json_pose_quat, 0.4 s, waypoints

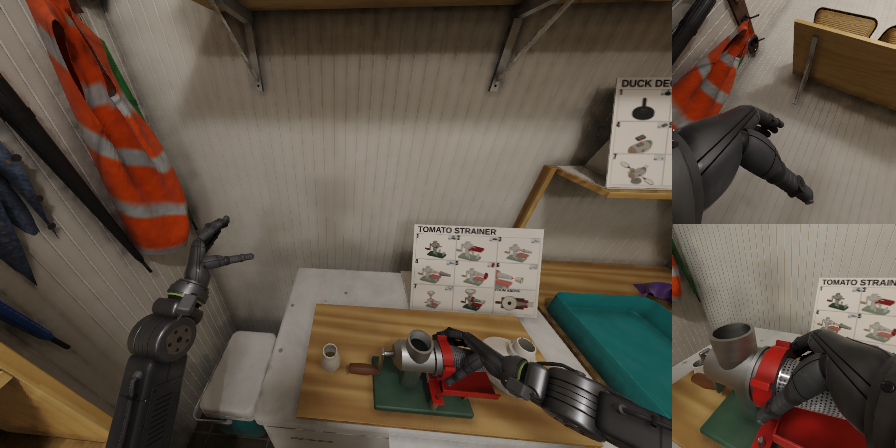R 415 -217 166, 9 69 -72, 99 2 13, 74, tips 11 -7 104, 17 80 106, 3 79 106, -10 73 102, -23 75 91. L 509 241 401, 77 -63 0, -53 -64 -55, 81, tips 13 10 103, 18 -89 104, 3 -90 105, -11 -90 102, -24 -88 86. Base. Camera 142 3 685, 84 6 -54, 7 -100 0
{"right": {"position": [0.415, -0.217, 0.166], "rotation": [0.219, -0.633, -0.678, -0.302], "gripper": 0.074, "thumb": [0.011, -0.007, 0.104], "index": [0.017, 0.080, 0.106], "middle": [0.003, 0.079, 0.106], "ring": [-0.010, 0.073, 0.102], "little": [-0.023, 0.075, 0.091]}, "left": {"position": [0.509, 0.241, 0.401], "rotation": [0.036, 0.569, -0.420, 0.706], "gripper": 0.081, "thumb": [0.013, 0.010, 0.103], "index": [0.018, -0.089, 0.104], "middle": [0.003, -0.090, 0.105], "ring": [-0.011, -0.090, 0.102], "little": [-0.024, -0.088, 0.086]}, "base": [0.000, 0.000, 0.000]}

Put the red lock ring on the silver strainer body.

{"right": {"position": [0.414, -0.218, 0.167], "rotation": [0.332, -0.679, -0.629, -0.184], "gripper": 0.057, "thumb": [0.013, 0.012, 0.107], "index": [0.017, 0.062, 0.106], "middle": [0.004, 0.070, 0.105]}, "left": {"position": [0.509, 0.243, 0.400], "rotation": [0.036, 0.570, -0.421, 0.705]}}
